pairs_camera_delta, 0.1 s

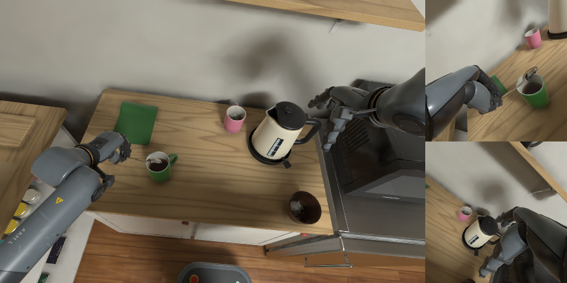R 251 -41 499, -11 51 86, 7 -85 52, 96, tips 17 -13 122, 29 106 123, 6 107 125, -18 107 121. L -268 41 656, 0 40 92, -26 89 -38, 0, tips 17 -39 123, 24 -51 123, 6 -51 125, -14 -43 57. Camera 767, 11 -51 -86

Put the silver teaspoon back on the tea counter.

R: position x=+0 y=+0 z=+0 rotation rx=+0.0 ry=-0.1 rz=+0.0 | L: position x=-55 y=+27 z=-12 rotation rx=-11.3 ry=-5.6 rz=-14.1 thumb thumb_x=+4 thumb_y=-28 thumb_z=-13 index index_x=-1 index_y=+17 index_z=-9 middle middle_x=+0 middle_y=+12 middle_z=-7 ring ring_x=+0 ring_y=+1 ring_z=+0
